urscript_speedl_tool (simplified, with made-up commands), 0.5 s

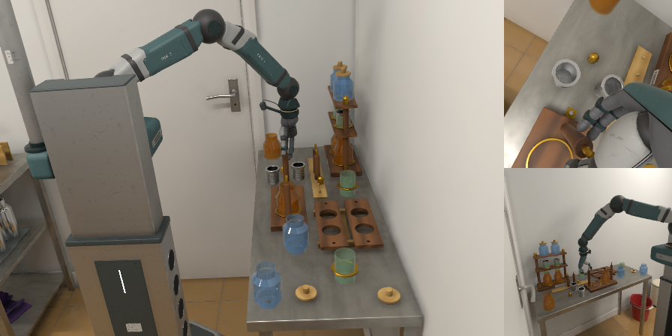R 59 691 1524, -19 80 -57, 25 60 76, 35, tips 15 22 124, 24 72 125, 6 72 125. Base. Camera 847, -4 43 90, 100 9 0

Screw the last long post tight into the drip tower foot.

speedl(in_tool([0.003, 0.000, 0.001, 0.00, -1.28, -1.69]), a=5)
rq_move(163)
set_thumb([0.000, 0.000, 0.000])
set_index([0.000, 0.000, 0.000])
set_middle([0.000, 0.000, 0.000])
set_base([0.000, 0.000, 0.000])
